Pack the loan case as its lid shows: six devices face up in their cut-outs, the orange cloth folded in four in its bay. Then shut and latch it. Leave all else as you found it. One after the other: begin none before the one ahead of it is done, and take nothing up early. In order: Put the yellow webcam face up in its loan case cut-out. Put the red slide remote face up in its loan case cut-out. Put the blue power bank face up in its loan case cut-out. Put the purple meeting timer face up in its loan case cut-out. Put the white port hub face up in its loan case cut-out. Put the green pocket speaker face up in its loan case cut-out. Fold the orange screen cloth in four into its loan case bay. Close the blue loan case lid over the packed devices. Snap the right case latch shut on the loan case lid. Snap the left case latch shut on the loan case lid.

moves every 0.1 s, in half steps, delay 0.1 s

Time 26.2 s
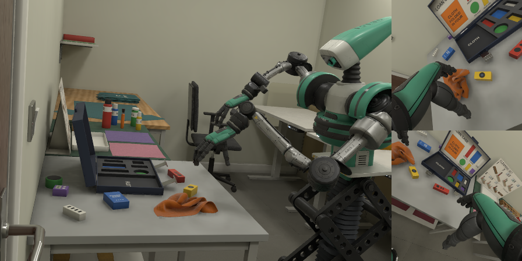C511 R549572705500600501402500478096t515488623i521606624m504606625r487607622l472604602e623502776 L527593620500600499597501522096t515512623i521394624m504394625r487393622l472396602e613582580

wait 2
Li501500500r500511501l500502501
Li502500500m501500500r500542494l502524507
Li502500500m502500500r502563467l506554496
Lm502500500r503549448l507560468
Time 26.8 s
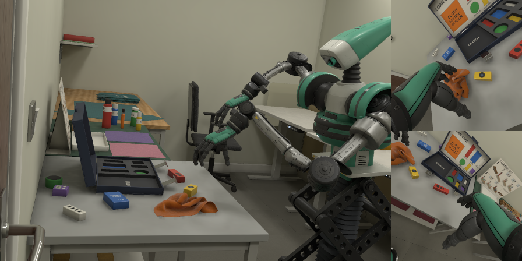C511 R549572705500600501402500478096t515488623i521606624m504606625r487607622l472604602e623502776 L527593620500600499597500522096t515512623i523395624m505394625r487425619l473412608e613582580

Ll505537455
Lr501503481l501510466
Ll500500486
Lr500500498l500498495
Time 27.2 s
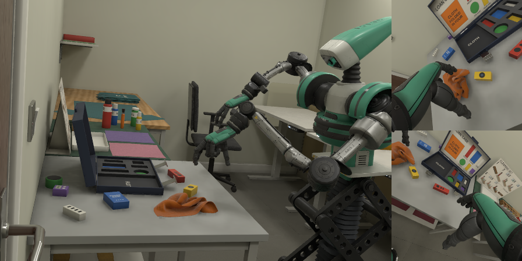C511 R549572705500600501402500478096t515488623i521606624m504606625r487607622l472604602e623502776 L527593620500600499597501522096t515512623i523394624m506394625r490460571l479462564e613582580

Lr500499496l500499497
Ri501500500r500489501l500498501
Ri502500500m501500500r500458494l502476507 Lr500500498
Ri502500500m502500500r502437467l506446496 Lr500500499
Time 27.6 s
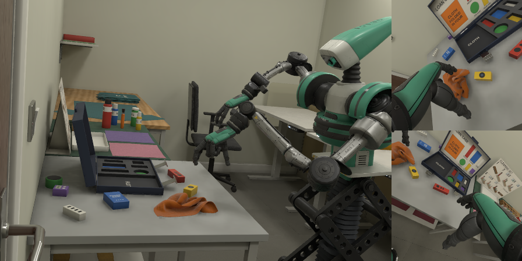C511 R549572705500600501402500478096t515488623i522605624m504606625r487598622l472602604e623502776 L527593620500600499597501522096t515512623i523394624m506394625r490460567l478461560e613582580

Rm502500500r503451448l507440468
Rl505463455
Rl501490466
Rl500500486
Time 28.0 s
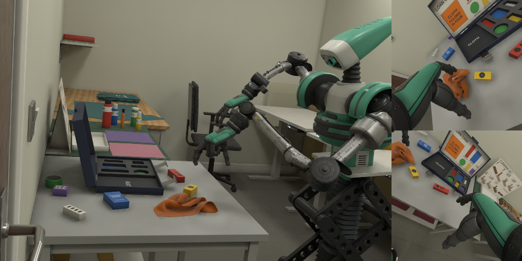C511 R549572705500600501402500478096t515488623i523606624m506606625r490540572l479537570e623502776 L527593620500600499597501522096t515512623i523394624m506394625r490460566l478461560e613582580

Rr500500498l500502495
R498498500r500501496l500501497
R494496502498500500500
R484492504496502502500r500500498e498518508
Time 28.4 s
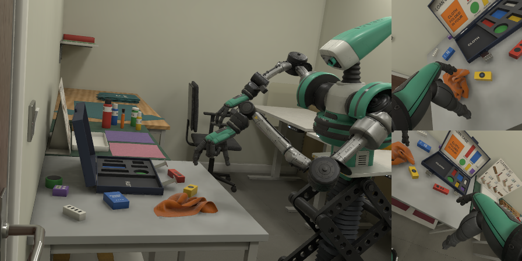C511 R549572705500600501402500478096t515488623i523606624m506606625r490540568l478539561e623502776 L527593620500600499597501522096t515512623i523394624m506394625r490460566l478461560e613582580

R472488508494502504500r500500499e496534512
R462484510492502504500e492546514
R454482512490502504500e488556514
R448480510488500502500e482566514
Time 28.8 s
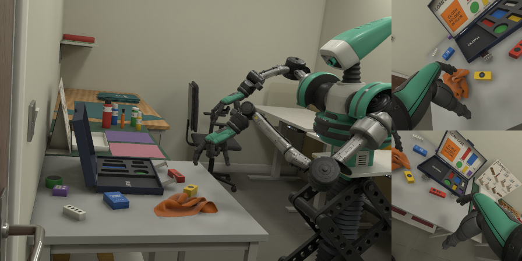C511 R542569706498600496402497479096t515488623i523606624m506606625r490540566l478539560e622508778 L527593620500600499597500522096t515512623i523394624m506394625r490460566l478461560e613582580

R442482506486498502500e472572508
R438486500484496502500e462580502
R434488490484492500500
R434488476486486500500
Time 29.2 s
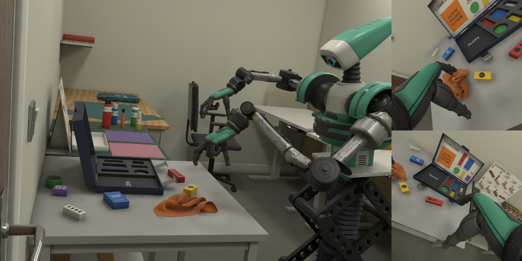C511 R530566707497599485403494478096t515488623i523606624m506606625r490540566l478539560e617523780 L527593620500600499597501522096t515512623i523394624m506394625r490460566l478461560e613582580

R436494462488482498500e428576470
R438492444488476498500e424564460
R442488424490470500500e414552446
R451486408494466500500e410540433
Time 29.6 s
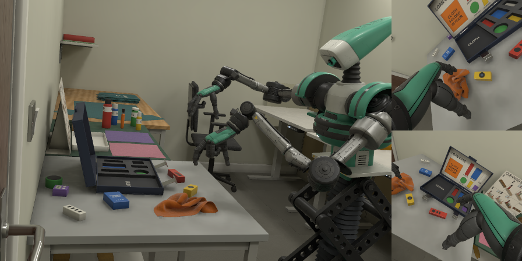C511 R517564697502597476407493464096t515488623i523606624m506606625r490540566l478539560e602539774 L527593620500600499597501522096t515512623i523394624m506394625r490460566l478461560e613582580

R457480396500462502500e406522421
R467472386502460504500e410508413
R477468380506458506500e419494410
R489466380508458508500e429482408
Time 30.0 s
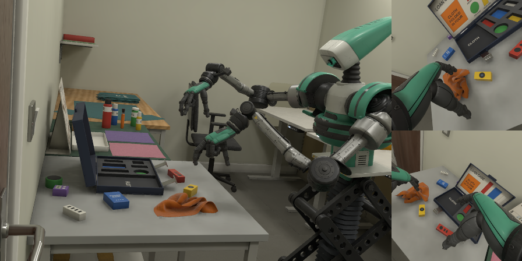C511 R509560675508597478421493439096t515488623i523606624m506606625r490540566l478539560e583545758 L527593620500600499597501522096t515512623i523394624m506394625r490460566l478461560e613582580

R497462384510458510500e439470408
R505460392512460510500e449466410
R511460404514464512500e458460418
R512464416514470512500e470460428
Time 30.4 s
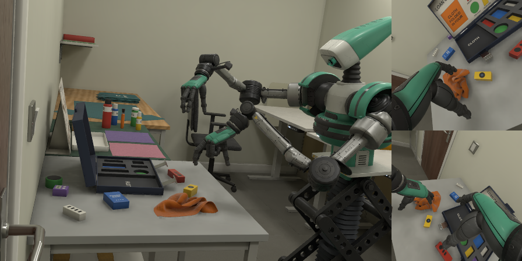C511 R508552652508599489443495418096t515488623i523606624m506606625r490540566l478539560e569539738 L527593620500600499597500522096t515512623i523394624m506394625r490460566l478461560e613582580

R512468430512474510500e480462438
R514472444510478508500e486466448
R512478458508484508500e492474462
R508486472504490506500e496484478
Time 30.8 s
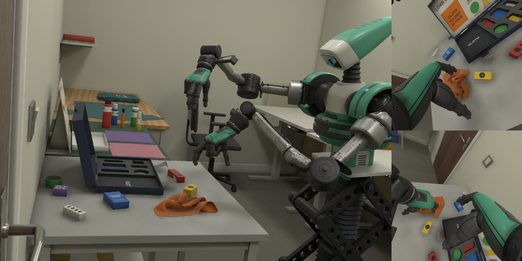C511 R510546638502600498459499409096t515488623i523606624m506606625r490540566l478539560e565531724 L527593620500600499597501522096t515512623i523394624m506394625r490460566l478461560e613582580

R504492486502494504500
hold
R500498500
hold
hold
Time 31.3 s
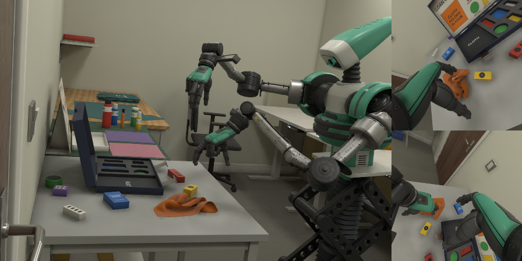C511 R511545636500600500462500407096t515488623i523606624m506606625r490540566l478539560e564529721 L527593620500600499597500522096t515512623i523394624m506394625r490460566l478461560e613582580

R502528500t500504501i500493501m500496500 L510470460500504500500
R502552500t500505501m500495500 L520442418500508500500
R502544500500502498500t500504501m500495500 L525426396500510500500
R502514498t500503501m501500500 L525428398500512500500
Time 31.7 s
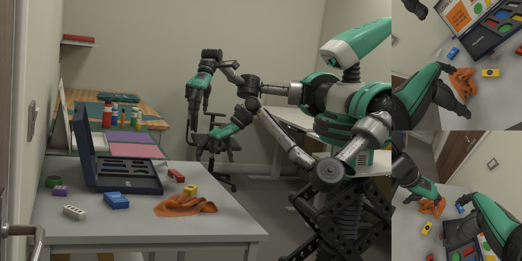C511 R511552636500600500462500407093t515492624i523599625m506602625r490540566l478539560e564532722 L530586610499600499598501519096t515512623i523394624m506394625r490460566l478461560e615581575

Rt500507501i500497500m500498500r500500499l501500499 L525426398500512500500
Rt500503500i501500500m500498500r500500499 L525428400500510498500
Rt500502500i500499500 L525428400500510498500
Rt500498499i500501500m500498500r500500501 L523428400500510500500
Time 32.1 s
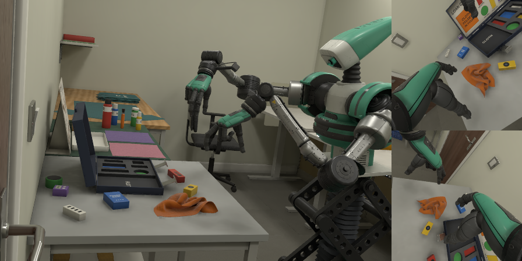C511 R511552636500600500462500408087t515497625i524597625m506600625r490540566l479539559e564533722 L535571589500600500599500511096t515512623i523394624m506394625r490460566l478461560e618576563

Ri500501500 L525428400500510500500
L525428400500512500500
L525428400500512498500e518444442
L523428400500510498500e528428430
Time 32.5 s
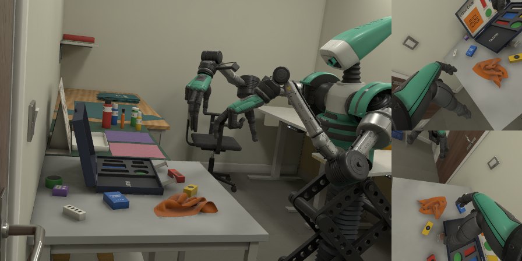C511 R511552636501600500462500408088t515496624i524598625m506598625r490540566l479539559e564533722 L540556568499600500600501503096t515512623i523394624m506394625r490460566l478461560e621569554

L523428400500510500500e530426438
L523434406500510500500e524438456
L516456440e516460474
hold
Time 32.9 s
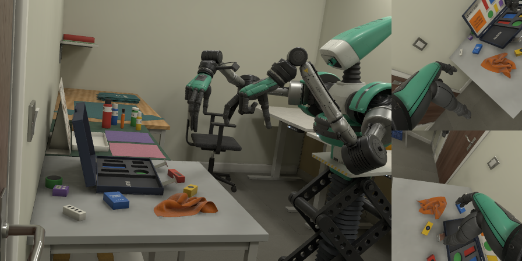C511 R511552636500600500462500408088t515495624i524598625m506598625r490540566l479539559e564533723 L545541548500600500600500496096t515512623i523394624m506394625r490460566l478461560e626555542

hold
hold
hold
hold
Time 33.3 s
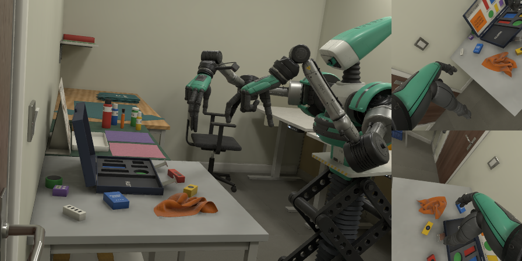C511 R511552636501600500462500408088t515495624i524598625m506598625r490540566l479539559e564533722 L545541547500600500600500496096t515512623i523394624m506394625r490460566l478461560e627553541

hold
R502498500
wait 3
R500502500 L500502500
R498512500e496524496 L498512500e498512498
R498526500e494546492 L498524498e496526498
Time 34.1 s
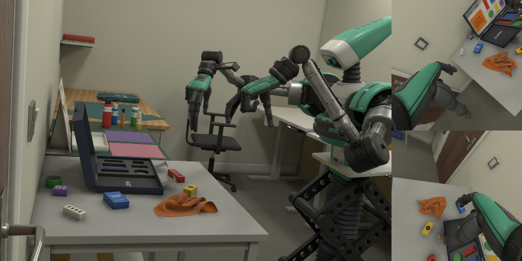C511 R511552636500600500462500408088t515495624i524598625m506598625r490540566l479539559e564533723 L545541547500600500600500496096t515512623i523394624m506394625r490460566l478461560e627553541

R498540500e490564492 L498538498e492540496
R498544500e488568494 L498544500e492548496
R498556500500500498500e488576496 L498554500500500498500e494556494
R500556500e488574496 L500556500e496556494
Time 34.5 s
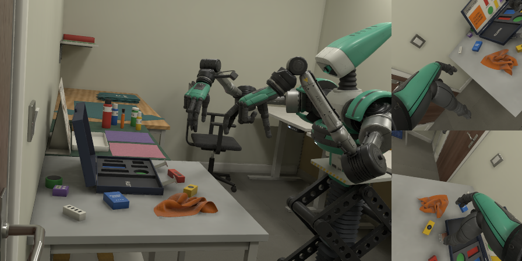C511 R511562636501600500462500408088t515495624i524598625m506598625r490540566l479539559e563545721 L544550547500600500600500496096t515512623i523394624m506394625r490460566l478461560e626561540

R500550500e488568496 L500550500e496552492
R500544500e488562498 L500544500e494550492
R500542500e486560498 L500542500e492550494
R500540500e486558498 L500540500e490550494
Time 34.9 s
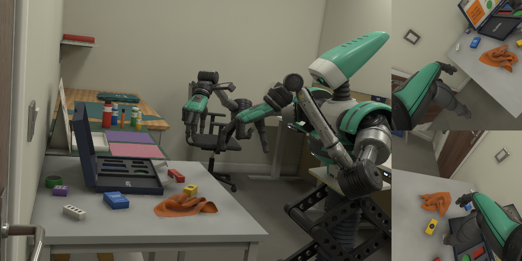C511 R511572636501600500462500408088t515495624i524598625m506598625r490540566l479539559e560559721 L544561547501600500600499496096t515512623i523394624m506394625r490460566l478461560e625572539

R500542500e486560498 L500542500e490550492
R500544500e484562498 L500544500e490550492
R500542500e484562496 L500542500e488550492
R500540500e484560496 L500540500e488550492
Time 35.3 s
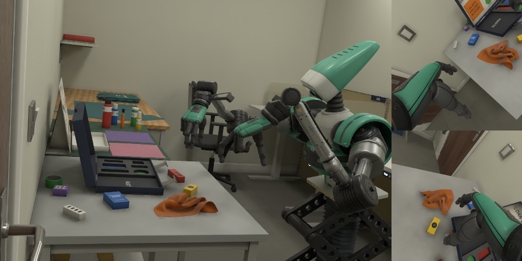C511 R511582635501600500462500408088t515495624i524598625m506598625r490540566l479539559e557572720 L544571547501600500600499496096t515512623i523394624m506394625r490460566l478461560e623582537

R500540500e484560496 L502540500e488550492
R502542502e484560496 L502542500e488550492
R502538500e482558496 L500540500e488548492
R500540500e482560496 L502540500e488548490
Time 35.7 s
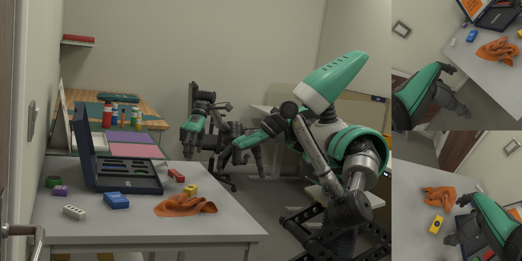C511 R511591635501600500462500408088t515495624i524598625m506598625r490540566l479539559e554585720 L544579547501600500600499496096t515512623i523394624m506394625r490460566l478461560e621593536

R500542500e482564494 L502542500e488552490
R502540502e480564492 L502540500e486550490
R502536502e480562492 L502536500e484548490
R502530500e478558490 L504530500e482544490
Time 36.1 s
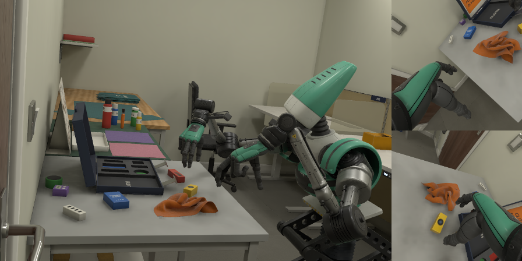C511 R511599636501600500462500408088t515495624i524598625m506598625r490540566l479539559e550598719 L544588547501600500600499496096t515512623i523394624m506394625r490460566l478461560e619604534

R504520500500500502500e478550488 L504520502e480536490
Re484532490 L504508500500500502500e488520492
R504496502 L504498500e498506496
Le504498498
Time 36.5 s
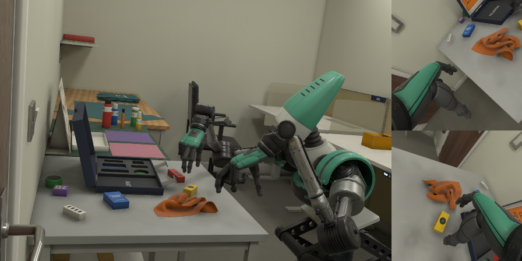C511 R511603636500600500462500408088t515495624i524598625m506598625r490540566l479539559e546609717 L544591547500600500600500496096t515512623i523394624m506394625r490460566l478461560e615611531

hold
hold
hold
E500495
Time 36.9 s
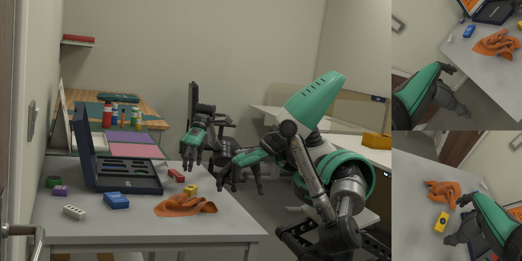C511 R511602636500600500462500408088t515495624i524598625m506598625r490540566l479539559e546608716 L545591547500600500600500496096t515512623i523394624m506394625r490460566l478461560e616611531

E501473
E503442
E505413
E506399
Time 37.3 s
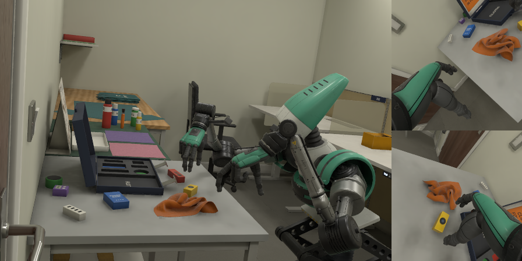C511 R511602636500600500462500408088t515495624i524598625m506598625r490540566l479539559e546608716 L545591547500600500600500496096t515512623i523394624m506394625r490460566l478461560e615611531

E505407
E504434
hold
hold
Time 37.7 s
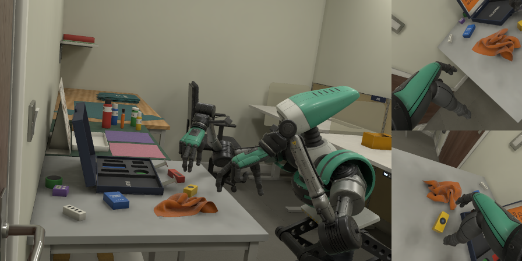C511 R511602636500600500462500408088t515495624i524598625m506598625r490540566l479539559e546608716 L545591547500600500600500496096t515512623i523394624m506394625r490460566l478461560e615611531

hold
R500500500
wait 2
R500532498t500503500i500498500m500498500
R498562494t500504501i500499500m500499500
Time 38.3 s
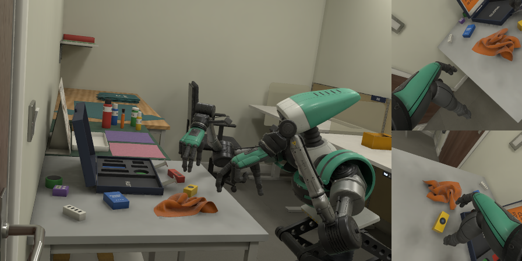C511 R511602636500600500462500408088t515495624i524598625m506598625r490540566l479539559e546608716 L545591547500600500600500496096t515512623i523394624m506394625r490460566l478461560e615611531

R496580494500498500500t500511501i500495501m500495500r500500498l500500499
R498574494t500502500i500499500m500499500r500500499l500500501
R500562496t500507500i500496500m500496500r500500499l500500499
R500544498t499496499i500500499m500499500r500500501l500500501
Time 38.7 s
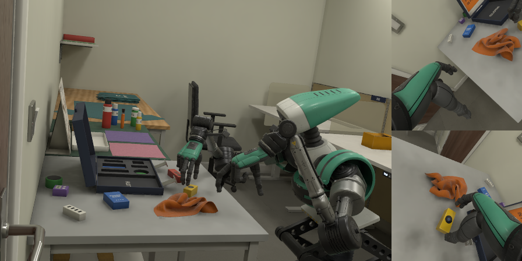C511 R511617634500600500463500407077t516503625i524595626m506595625r490540565l479539559e549616719 L545591547500600500600500496096t515512623i523394624m506394625r490460566l478461560e615611531

R500522500
R500508500i500501500m500501500
Rt500498500
Rt500504500i500496500m500497500
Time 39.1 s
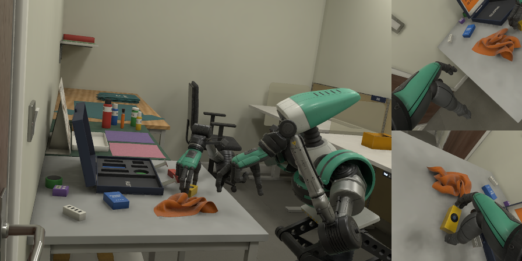C511 R511623634500600500463500407080t515500624i524595625m506594625r490540566l479539560e550619720 L545591547500600500600500496096t515512623i523394624m506394625r490460566l478461560e615611531

Rt500510500i500490500m500491500
Rt500513500i500488500m500488500
Rt500512500i500488500m500488500
Rt501506500i500498500m500499500r500500499l500500499
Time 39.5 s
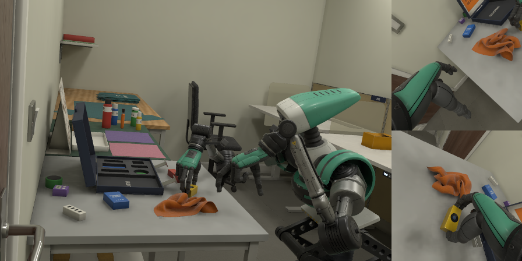C511 R511623634500600500463500407063t515508624i524585625m506585625r490540566l479539560e550619720 L545591547500600500600500496096t515512623i523394624m506394625r490460566l478461560e615611531

Rt501519499i499494500m500495499r500500497l500500498
Rt502531495i499488499m500489497l501500497
Rt502532495i499485499m500486497r500500497
Rt502533494i499481498m499483497r500500497l501501497
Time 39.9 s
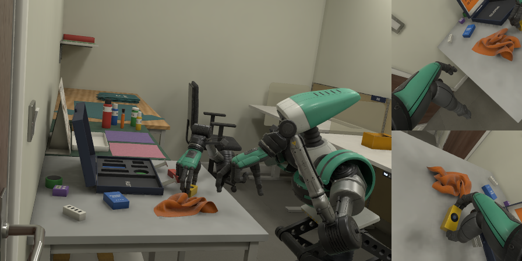C511 R511623634500600500463500407060t515510624i524586625m506586625r490540564l479539557e550619720 L545591547500600500600500496096t515512623i523394624m506394625r490460566l478461560e615611531

Rr500500497
Rr500500497l500500498
Rr500500497l500500498
hold
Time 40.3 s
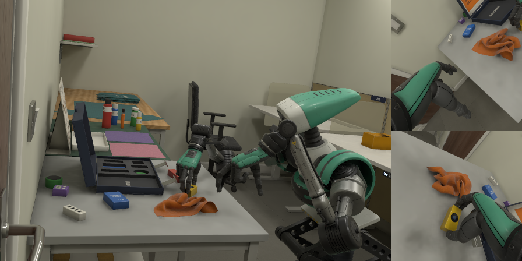C511 R511623634500600500463500407060t515510625i524585625m506585625r491540560l479540554e550619720 L545591547500600500600500496096t515512623i523394624m506394625r490460566l478461560e615611531

R500496502m500484497r500501498l500501498
R498474504
R494448510
R479432525500508500500r499501499l500501499
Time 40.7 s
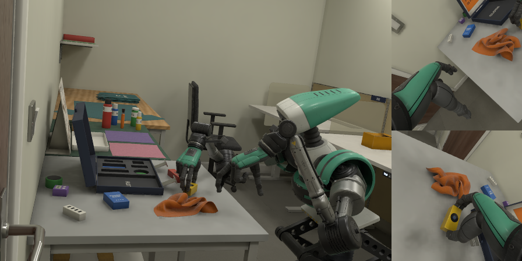C511 R510619635500600500463500407060t515510625i524585625m506585625r491541558l479541552e550618720 L545591547500600500600500496096t515512623i523394624m506394625r490460566l478461560e615611531

R462432544500516498500
R443448565498526496500
R432468579496534496500t503534493r500501499
R426480586496540494500
